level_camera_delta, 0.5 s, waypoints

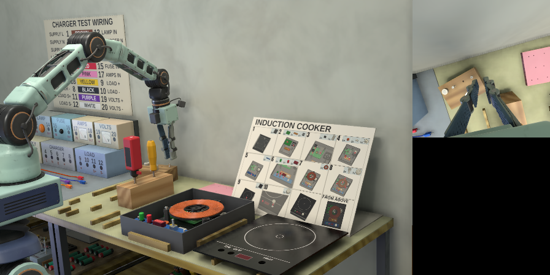R -165 501 2078, 8 99 8, 73 -1 -68, 18. Base. Camera 613, -1 21 98, 100 7 0

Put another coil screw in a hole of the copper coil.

R492512530500499500500
